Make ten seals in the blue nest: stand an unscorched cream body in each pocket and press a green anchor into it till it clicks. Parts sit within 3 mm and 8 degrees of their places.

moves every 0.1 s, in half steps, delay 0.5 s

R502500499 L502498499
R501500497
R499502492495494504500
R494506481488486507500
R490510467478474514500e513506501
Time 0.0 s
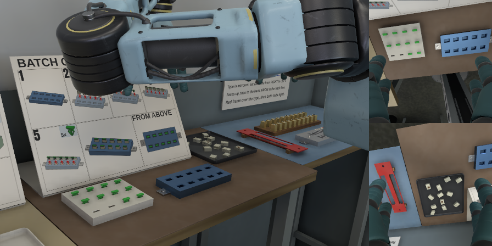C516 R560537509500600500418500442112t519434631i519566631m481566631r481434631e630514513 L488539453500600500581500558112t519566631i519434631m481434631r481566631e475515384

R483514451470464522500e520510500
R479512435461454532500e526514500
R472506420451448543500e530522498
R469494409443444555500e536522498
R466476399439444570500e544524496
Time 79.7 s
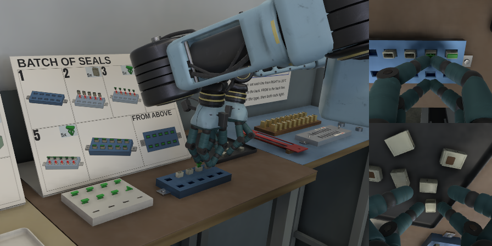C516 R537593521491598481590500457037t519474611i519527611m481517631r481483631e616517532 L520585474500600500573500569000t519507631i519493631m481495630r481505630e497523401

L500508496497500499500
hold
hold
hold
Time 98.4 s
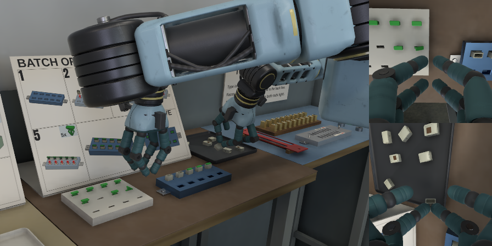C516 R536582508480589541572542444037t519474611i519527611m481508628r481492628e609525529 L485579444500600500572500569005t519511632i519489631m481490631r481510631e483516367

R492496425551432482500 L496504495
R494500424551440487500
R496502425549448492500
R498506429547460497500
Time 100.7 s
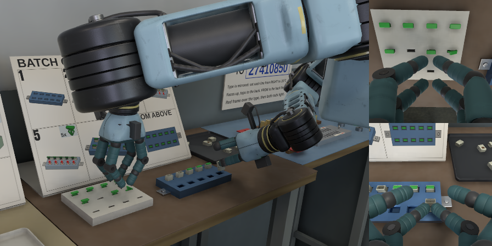C516 R530581476441552562572500569037t519474611i519527611m481508628r481492628e585542513 L476582435500600500572500569005t519511632i519489631m481490631r481510631e483516360

R499510503 L500528500
R497510503 L502524499
R499510503502500504500 L502518499500500500500
R502510499508500509500 L502512499
R507508495519500518500e500518480 L502508499
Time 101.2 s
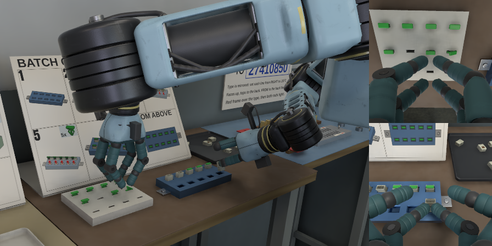C516 R530581476441553562572500569037t519474611i519527611m481508628r481492628e585542513 L476583436500600500572500569005t519511632i519489631m481490631r481510631e483516360

R509508492526500526500e518536466
R512510488530500530500e534548457
R512510488530500530500e540548457
R511510491525500524500e531536465
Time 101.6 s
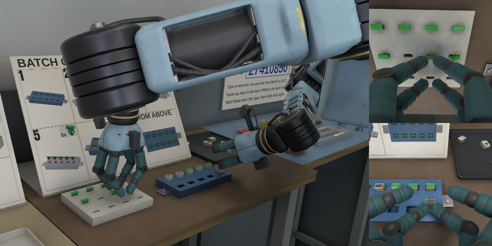C516 R529583476441552561572501569037t519474611i519527611m481508628r481492628e586542514 L476587436500600500572500569005t519511632i519489631m481490631r481510631e483518361

R509508492518500516500e518522475
R507506495510500509500e510510487
R503502497504498505500
L502498499
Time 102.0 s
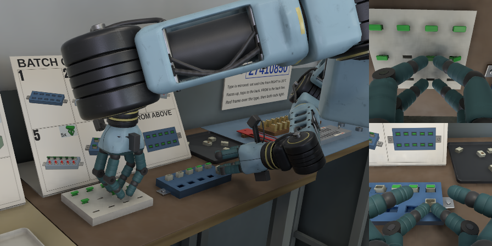C516 R531585475434532568572501569037t519474611i519527611m481508628r481492628e590549507 L476588436500600500572500569005t519511632i519489631m481490631r481510631e483518361

R502500499
hold
hold
Rm500502500r500498500
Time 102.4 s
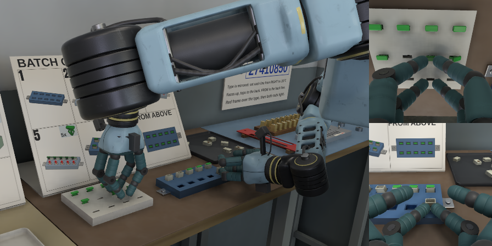C516 R531585474433522570572500569037t519474611i519527611m481508628r481492628e592552504 L476588436500600500572500569005t519511632i519489631m481490631r481510631e483518361

hold
hold
Rm500503500r500497500
Rm500505501r500496501
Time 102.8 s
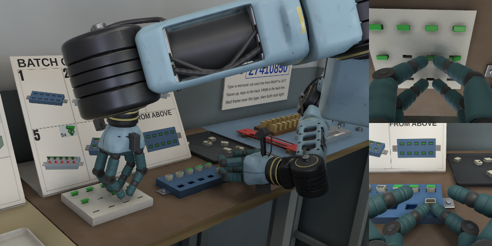C516 R531586474432521570572500570037t519474611i519527611m481508628r481492628e593552504 L476588436500600500572500569005t519511632i519489631m481490631r481510631e483518361

Rm500505502r500495502
hold
hold
Rm500502501r500498501
